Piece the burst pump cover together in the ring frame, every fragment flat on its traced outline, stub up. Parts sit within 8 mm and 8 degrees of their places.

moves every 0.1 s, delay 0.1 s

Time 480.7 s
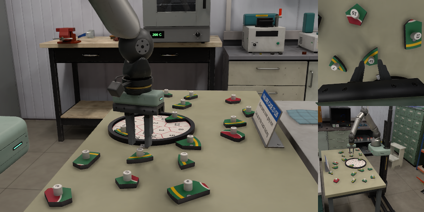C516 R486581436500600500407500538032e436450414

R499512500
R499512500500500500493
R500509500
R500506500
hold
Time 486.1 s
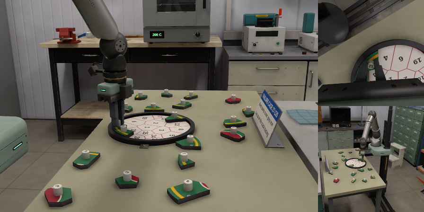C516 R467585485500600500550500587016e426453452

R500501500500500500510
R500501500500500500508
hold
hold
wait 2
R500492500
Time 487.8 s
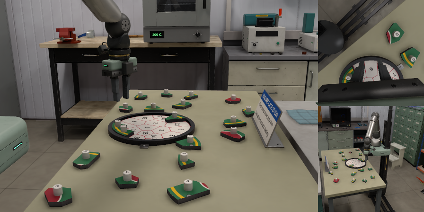C516 R467574515500600500564500577032e420457461

R501511549501507500500
R500512538500506500500
R500511526500506500500
R500509513
R500506505501501499500
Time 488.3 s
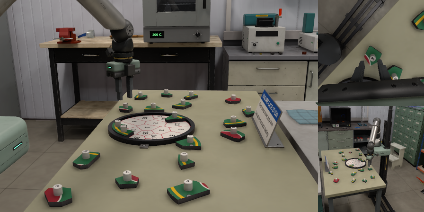C516 R467579536499600499573501568032e422470476

R500503501
hold
hold
hold
R500504501
R501508501
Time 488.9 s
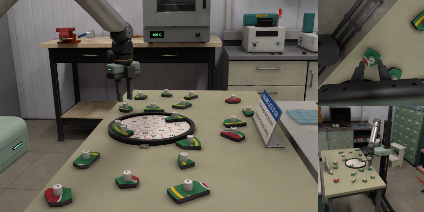C516 R467581537500600500573500568032e422471477

R501511501
R500512500500500500493
R500510500
R500506500
hold
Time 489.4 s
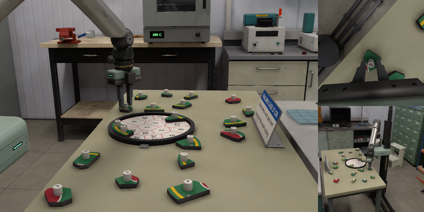C516 R468586537500600500573500568025e423474479

R500501500
R500500500500500500475
hold
R500500500
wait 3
R500492500
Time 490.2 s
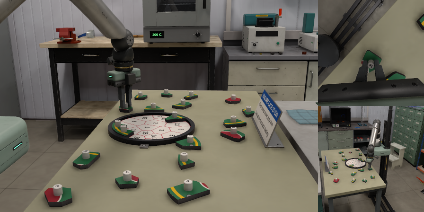C516 R468587537500600500573500568016e423474479

R500483499500498500500
R501474497500492500500
R501470494500486500500
R502475491500483500500
R503485487500482500500
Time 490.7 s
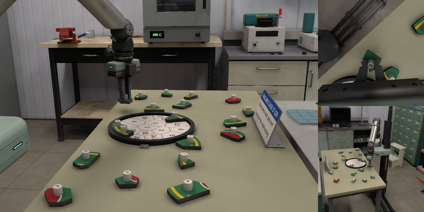C516 R468577536500600500565500576016e422469475

R503494485500481501500
R503497485500481500500
R503500485500482500500
R503500485500482500500
R504500484499481500500
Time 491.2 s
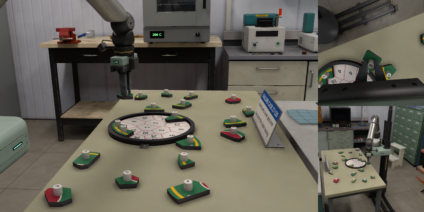C516 R469573528500600501534500594016e425464468

R503499484499481500500
R503499485500482500500
R503499484500482500500
R503500484500481500500
R503500485500481500500
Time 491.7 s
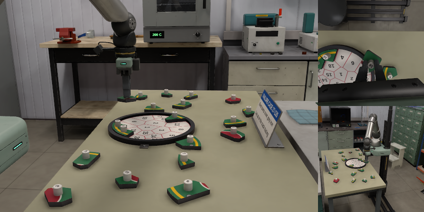C516 R471573519500600500498500600016e427460461

R503499485500482500500
R503499485500482500500
R503500484500481500500
R503499484500481500500
R503499484500482500500
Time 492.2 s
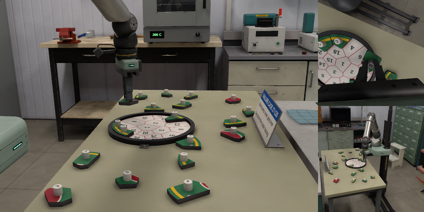C516 R473573511500600500462500592016e430458454

R503500485500482500500
R503500485499481500500
R503499484499481500500
R503499484500481500500
R504499485500482500500
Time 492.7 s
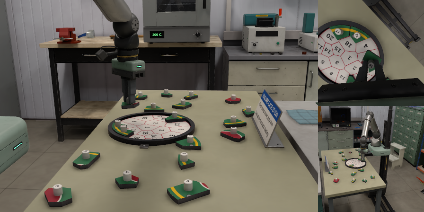C516 R475573502500600500431500572016e433455447

R503500485500482500500
R503500484500481500500
R503499484500481500500
R503499485500482500500
R503500485500482500500
